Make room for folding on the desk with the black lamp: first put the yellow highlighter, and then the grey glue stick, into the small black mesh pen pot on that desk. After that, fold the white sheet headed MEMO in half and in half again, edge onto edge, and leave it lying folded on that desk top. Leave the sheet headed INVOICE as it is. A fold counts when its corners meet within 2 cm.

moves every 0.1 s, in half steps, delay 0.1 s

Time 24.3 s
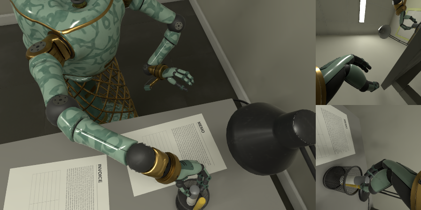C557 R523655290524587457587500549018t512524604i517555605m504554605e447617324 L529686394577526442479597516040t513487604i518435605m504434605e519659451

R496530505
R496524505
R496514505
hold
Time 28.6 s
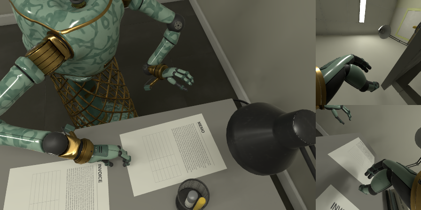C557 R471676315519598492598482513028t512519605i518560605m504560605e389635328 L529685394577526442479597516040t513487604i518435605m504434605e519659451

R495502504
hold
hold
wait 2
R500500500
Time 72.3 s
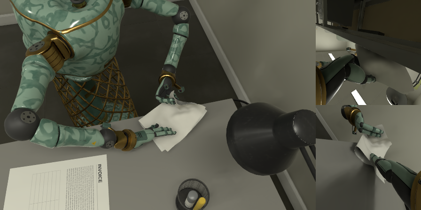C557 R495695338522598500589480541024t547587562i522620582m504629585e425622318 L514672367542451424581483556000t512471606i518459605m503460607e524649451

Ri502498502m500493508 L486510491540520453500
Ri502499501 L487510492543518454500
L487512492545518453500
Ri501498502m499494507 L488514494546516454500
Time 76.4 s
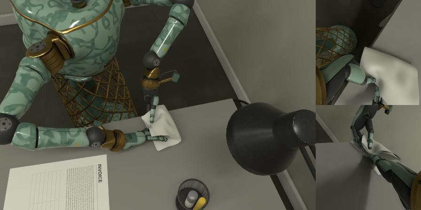C557 R486692332520598497593482531021t547587563i523619583m504622592e409627318 L496683355499536407513407465000t511471606i518460605m503460606e520618427

R457468472t499500500i500501499m500505495
R475448486498498501500
R495436504497494502500m500500499
R514438519495488504500t499500500
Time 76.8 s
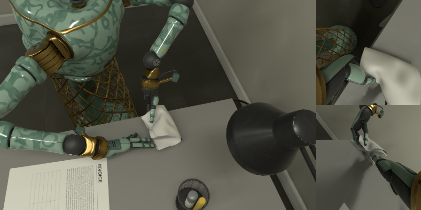C557 R477685325519598497593483531024t548587562i523621581m504626589e396630323 L496683355499536407513407464000t511471606i518460605m503461606e520617427

R532456534493480508500m500503496
R541478539490476510500
R536490536491480509500e561472482
R524494527495486504500m500504495e543486491
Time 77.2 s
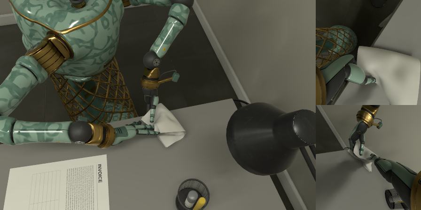C557 R483675331515599494589489544023t546587562i521620582m504625590e403624320 L496683355499536407513407465000t511472606i518460605m503460606e520618427

R511498515m500504494
Rt500501500i503501498m500505493
Rm500503496
Rm500500499
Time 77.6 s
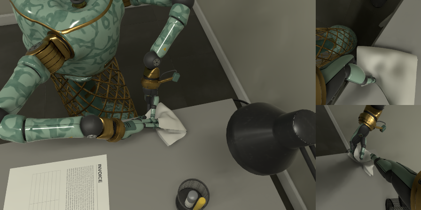C557 R486675334514599493586492550023t547587562i521620582m504627589e408622319 L497683355500536407513407465000t511472606i518460605m503461606e521618428

Rm499500499
R500500503498500501500i502502498m499500499
Ri502502498m500504495
Rm500505494
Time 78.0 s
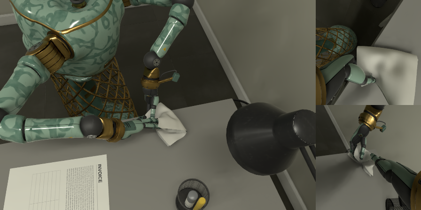C557 R486675334513599492587492549022t547588562i522620581m504625591e408622319 L497683355499536407513407465000t511472606i518460605m503461606e520618427

Rm500505493
R492500499m500503496
R476502488m499500499
R459504475
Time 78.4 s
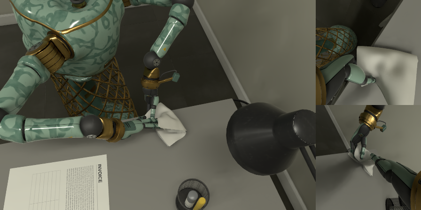C557 R485675333513599492587492550024t547588562i523621581m504627588e408622319 L497683355499536407513407465000t511472606i518460605m503461606e520618427

R448504466m499500500
R454490467i499500501m500504495
R479458481
R509442499i499499501
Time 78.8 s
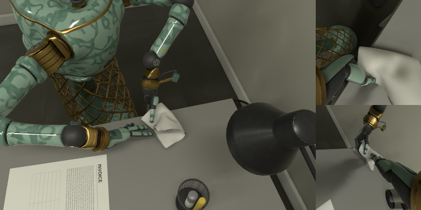C557 R476675326514599492587492549023t547588562i524622580m503625590e397627322 L496683355499536407513407464000t511472606i518460605m503461606e520618427

R542456517i499499501
R556478526
R551490525
R533496518
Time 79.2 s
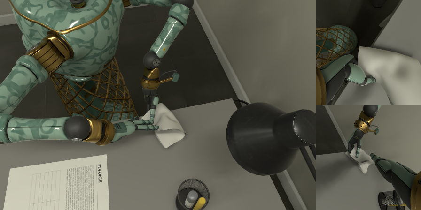C557 R483665328513599492586493550023t547588562i523621581m503626589e404622320 L496683355499536407513407465000t511472606i518460605m503461606e520618427

R514500509m500499500
Rm500503497
hold
hold
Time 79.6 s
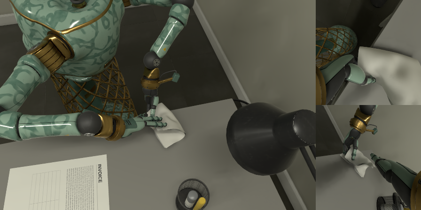C557 R487665330513599492587493550023t547588562i522621581m503625590e408619319 L496683355499536407513407464000t511472606i518460605m503461606e520617427

Rm500500499
Rm500500499
hold
Rm500499500
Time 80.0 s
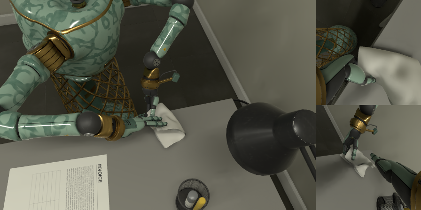C557 R487665330513599492587492550023t547588562i522621581m503626589e408619319 L496683355499536407513407464000t511472606i518460605m503461606e520617427

Rm500503496
R499508506 L498502501500504500500
R501528512 L497502502499510498500
R504544512 L496502501499516498500
R506550508 L496504501500520500500
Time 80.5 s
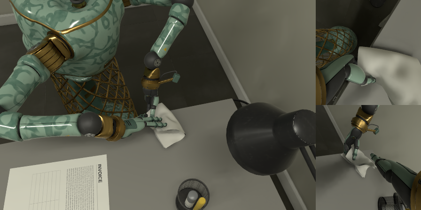C557 R487668331513599492587492549023t547588562i522621581m503626590e409620319 L496683355496536407511407464000t511472606i518460605m503461606e520617427

R505548504 L496504501500520500500
R508542497 L496504501500518500500
R507538492 L497502500498514501500
R506536491 L498502501
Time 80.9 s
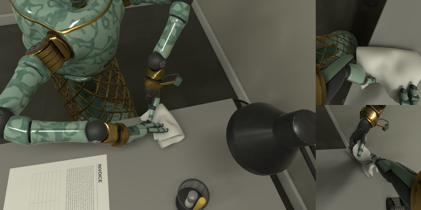C557 R489678331513599492587492550023t547588562i522621581m503626589e412621318 L495683355483537408506408462000t511472606i518460605m503462606e519615427

R507534492
R505532494 L498502501499500498500
R504524495
R502512499i500499501
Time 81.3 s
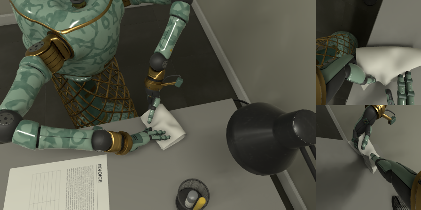C557 R490686329513599492586492550023t547588562i522621581m503626589e416623318 L495683354480536409505408462000t511472606i518460605m503462606e519615427

Rm501500500
Ri500498502m500503496
Rm500503496
R498504501i500498502
R498514501m500499500
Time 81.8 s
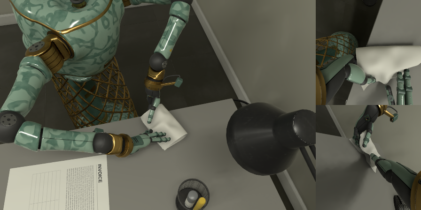C557 R491688328514599492586492550024t547588562i523621580m504626589e416624317 L495683354480536409505408462000t511472606i518460605m503462606e519614427

R500522503i500498503
R500526503m500503496
R500524503m500504494
Ri500498502m500500498
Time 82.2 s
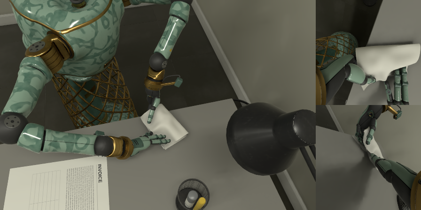C557 R491692328514599493586491549024t547588562i522621581m503628587e418625317 L495683354480536409505408462000t511472606i518460605m503462606e519614427

R500510503m500500498
Ri501496504m501500498
R498508501m501500497
Rt500499501i501495505m501500497
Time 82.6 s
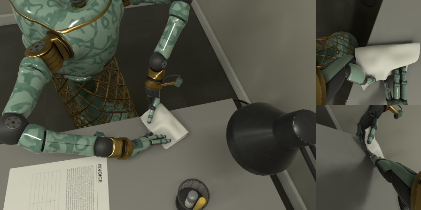C557 R491692328515599493586490549026t546588562i522622579m503630585e418626317 L495683354480536409505408462000t511472606i518460605m503462606e519615427

L500500503t503483494i499507497m500504497
Ri501494507m501499500 L498492504t503489496i500500499m500497499
Rm501501498 L497486510t502500498i500490500m500490500
Rt500500499i501493508 L490488527t502506499i500486500m500484499e508492521
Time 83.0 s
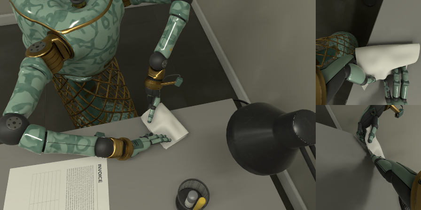C557 R491693328515599493586490549027t546587563i523623578m504630582e418626317 L495682355480536409505408462000t512470605i518458605m503459606e519614427

Rm501498503 L483494545t501509500i499487500m501486500
Ri500492509m500498505 L481496556498500501500t500507500
Rt500501500i500492509 L483498557502496506500t500503500i500497500
Ri500492509m500499503 L490498547508486514500m500499500
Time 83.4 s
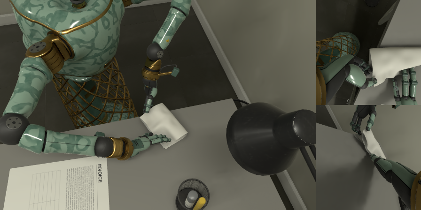C557 R491693328515599493586491549026t546587562i523622579m504630583e418626317 L492680364481535409506407463020t513477604i517444605m504444606e522612433

R498506501i500492509m500498504 L498496534512476523500
L503494528516466533500e506496525
R495506496t501500500i500491508m500497504 L508490524520458540500e507502527
R485506486498506504500i500491508m500498502 L512488523523448548500
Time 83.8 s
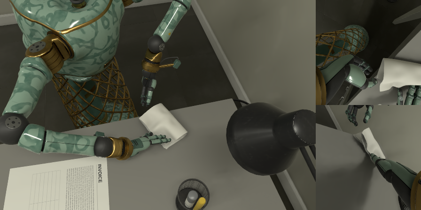C557 R491692328515599493586490549025t546588562i522621581m504630584e417626317 L492679372492542410533416457021t513477604i518444605m504444605e524612439

R476506473498512504500 L511484522523440552500
R468508466498516504500t499500500m499498502 L510480517525434554500
R467508465496516505500m499497503 L509480513525430554500
R469508468498514507500 L508480507523428552500
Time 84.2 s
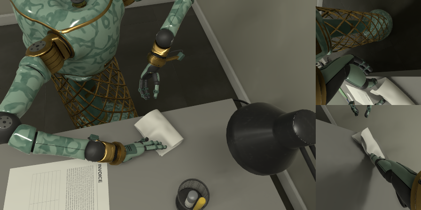C557 R486692323515599492590489541025t547587562i522620581m504630585e412626318 L496676376513559421579445471021t513478604i518444605m504444605e525612446

R476508473499512506500 L508480501521428552500
R485508483i500493507 L508482497517426550500
L506484491517424547500
Rm499497503 L505486486515422548500
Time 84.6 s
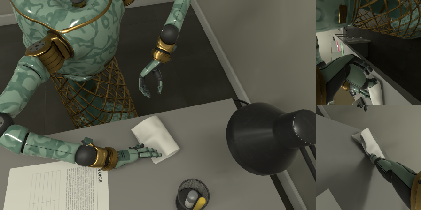C557 R482692318514599492593489535024t546587562i522620582m504629585e407627319 L498672377525578442597481517021t513478604i518444605m504444605e524609450

Ri500494507 L505486484511420546500
Rm499497504 L504488482510420545500
L506490481508418541500
R497508500 L511492482504420539500
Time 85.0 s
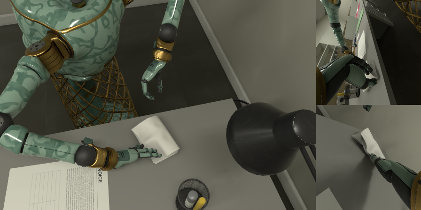C557 R482692318514599491593489535025t546587562i522620582m503629585e407627319 L499670373523591466571508570021t513478604i518444605m504444605e518597444

Rm499496504 L514494485500424534500
L513496488498432531500
L513498491499442526500
L511498495499454518500
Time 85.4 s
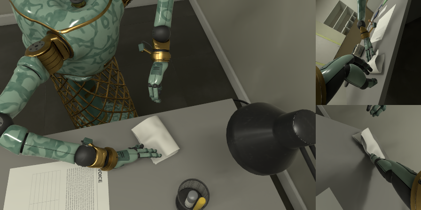C557 R482692318515599492593489535025t546587562i522620582m503629585e407627319 L502669370514596478520519596021t513478604i518444605m504444605e507588435

L508498497498464514500
Rm500496504 L506500498497474510500
Ri501494506 L504500499499484506500
L500500500500494503500
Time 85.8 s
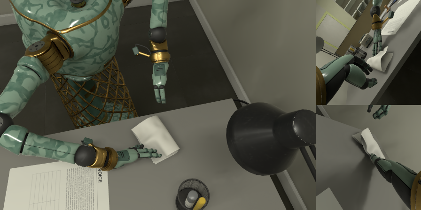C557 R482692318515599492593489535024t546587562i522620582m503629585e407627319 L504668369510597480494521598021t513478604i518444605m504444605e502586431

L498500501
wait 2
Lt501499500i500499500
Ri500494505 Lt516492499i501490501m500494502
Lt535477491i502466497m499477504
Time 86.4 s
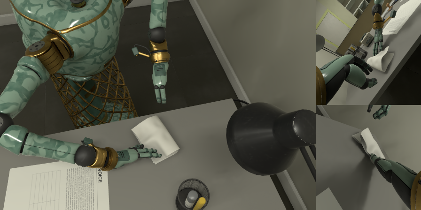C557 R482692318515599492593489535024t546587562i523620582m503629585e407627319 L504668369510597480492521598021t513477604i518444605m504444605e501585431

Rm500497504 Lt541461478i504447485m500452497
Lt526452466i503452479m500442484
Lt499453464i502469480m501452476
Ri501495506 Lt491471476
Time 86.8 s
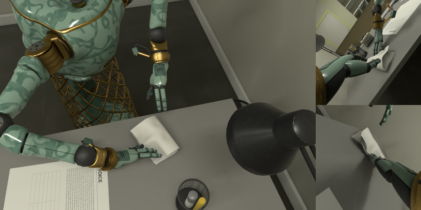C557 R482692318515599491593489535025t546587562i522620581m503629585e407627319 L503668369510597480493521598033t558443586i521394595m503399605e501585431

Rm500496505 Lt491487490i501493493m500489491
Lt494497499m500496496
L502502499t496498500
Rm500495504 L508512484502500499500
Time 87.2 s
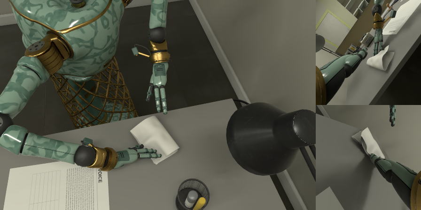C557 R482692318515599491593489535025t546587562i522620581m504629585e407627319 L503668369510597480493521598026t550414562i522380582m504371586e501585431

R498508501498500507500 L517524465504500499500m500501500
L526536444506502498500m500501500
L530544433508502497500t501500500m500501500
L530550439506500498500m500496495
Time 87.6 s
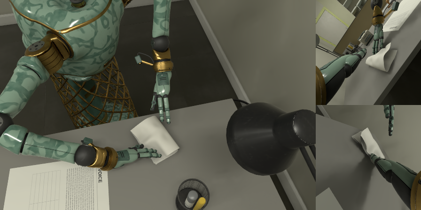C557 R482692318514599491593490535024t546587562i522620582m503628586e407627319 L507673361510598483493518598023t547413562i523379581m504375590e502591424

R498508501i501496505m501497504 L525552452504500499500
L518554477t499500500
L513552501
L514544512499500498500
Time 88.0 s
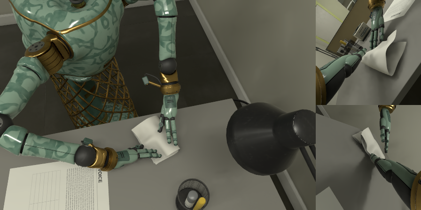C557 R482693318514599491593490535025t546587562i523621581m504629585e407627319 L512685351511599487494513599024t547413562i523379581m504374589e504603415

Ri500495505 L518534514
Ri500495504 L518532514i500501501m498500500
L517532513t500500501m497500500
Ri501495504 L513524511i499504504m496501500
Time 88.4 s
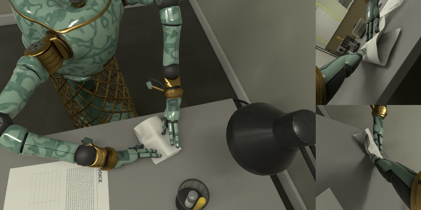C557 R482692318514599491593490535025t546587562i522621581m503629585e408627319 L515692353512598485495516599027t547412562i523377578m507370584e509610415

Li499504505m495501500
Lt499501502i498505506m496502500
Rm502495505 Lt499501503m497502499
Ri500496505 Li498506507
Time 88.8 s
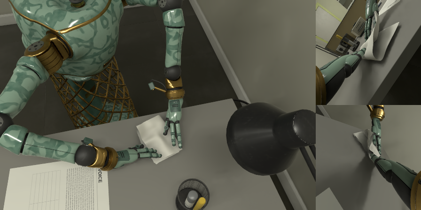C557 R482692318514599491593490535025t546587562i523620581m503629585e408627319 L517694353512598484495516599026t548412561i524377578m503370584e511612416

Lt498501503
Ri500496505 L501508504i498507508m500501501
Rm501495506 Lm501501502
L504496505504504499500t498501503i498507508m501502503
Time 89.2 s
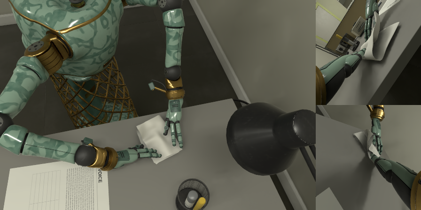C557 R482692318514599491593490535025t546587562i523620582m504629585e408627319 L517694353512598485494516599025t547413562i523378579m501371583e511612416

L508476504504512499500m502502503
L498458511504516499500i499506506
Rm501494506 L476450525503514500500t500499499m501500502
L466470532500510500500t501499498i501497497
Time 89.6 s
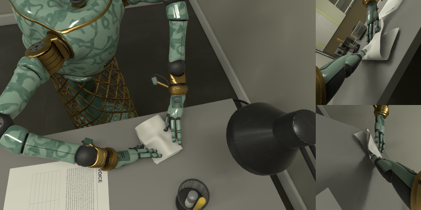C557 R482692318514599491593490535025t546587562i523620581m504629585e407627319 L517688355511598486503514599022t546414565i521385587m503373586e512608420

Rm501494506 L478506528i501495495
L495530521t501500499m500499499
Ri500497504 L508536514i501498497
L513532511
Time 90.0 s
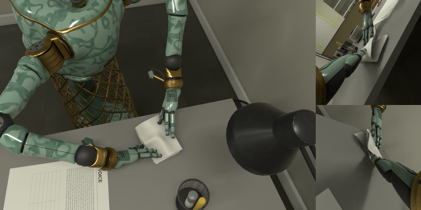C557 R482692318514599491593490535025t546587562i523620582m503629585e407627319 L513689360510598485506514599024t547413563i522380582m503372587e513605422

L514530509
Ri499496504 L511524509
Ri499496503 L508518507t499500501i499502504
Rm502494507 L504500505i499504506m499503504
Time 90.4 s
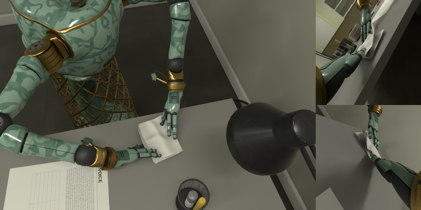C557 R482692318514599491593490535025t546587562i523621581m504629585e407627319 L515693361510598483507516598027t547412561i523376577m505369582e516611424

L500476503t499501502i499505507m498504505
Ri499497503 L485458511m499504505
Rm501493507 L462452526m500501501
L459472535t501500500i500499499m500499499
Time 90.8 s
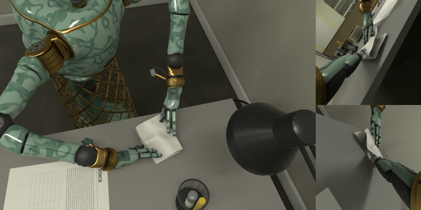C557 R482693318514599491593490535025t546587562i523620581m504630585e407627319 L513687363510598485506515599023t546413563i522381583m503372587e515606424

L471508531
Rm501493507 L491530521i500498498m500499499
L506536515i500498498
L513534511
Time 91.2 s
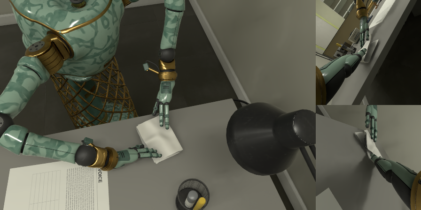C557 R482692318514599491593490535025t546587562i522620581m504629585e407627319 L509689369510598485506514599025t547413563i523379581m503371586e512602424

Rm501492508 L514530509
Ri500498503 L511526509m500503504
L508518507i500503503m500506507
L502498503i500504505m500507509
